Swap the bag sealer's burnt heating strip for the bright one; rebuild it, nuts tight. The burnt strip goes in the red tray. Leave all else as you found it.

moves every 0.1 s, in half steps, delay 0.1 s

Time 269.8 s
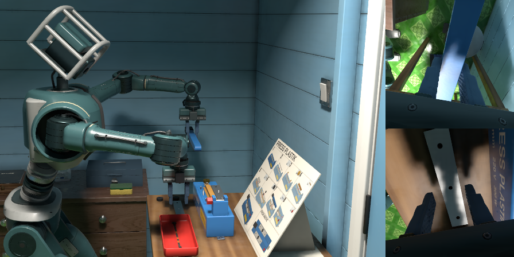C512 R488666689499600500599501512044e481597615 L501631798500600499599500510025e427572807

R500524500
R500516500
hold
hold
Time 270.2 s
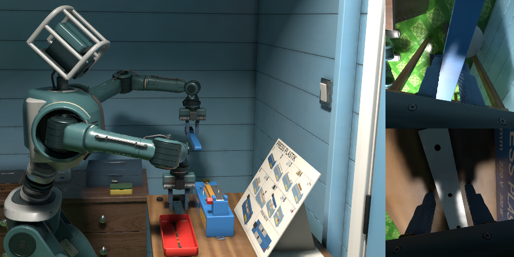C512 R489671689499600500599501512044e481599616 L501631798500600500599500510025e427572807

R500500500500500500460
R500500500500500500460
R500500500500500500460
hold
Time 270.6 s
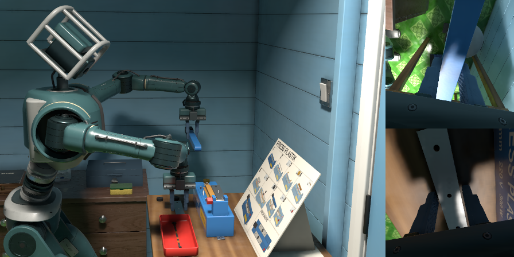C512 R489671689499600500599501512031e481599616 L501631798500600499599500510025e427572807

hold
hold
R500486500
R504468500
R516444495
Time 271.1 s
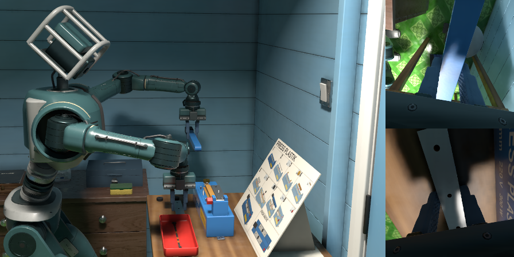C512 R489670689499600500599501512031e481599616 L501631798500600499599500510025e427572807

R527426488
R537412483
R545408482
R552412479
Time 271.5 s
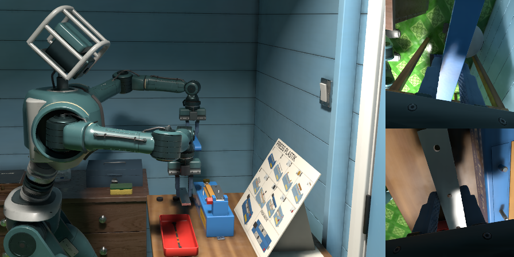C512 R494655687499600500599501512031e481591613 L501631798500600499599500510025e427572807

R556424479
R554460479
R547498482
R529528487
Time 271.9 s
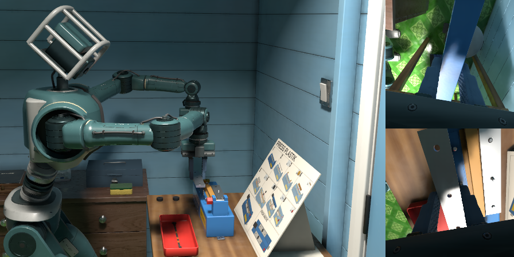C512 R506640682499600500599501512031e481584611 L501631798500600500599500510025e427572807

R512538495
R502532500
R500520500
R500510500
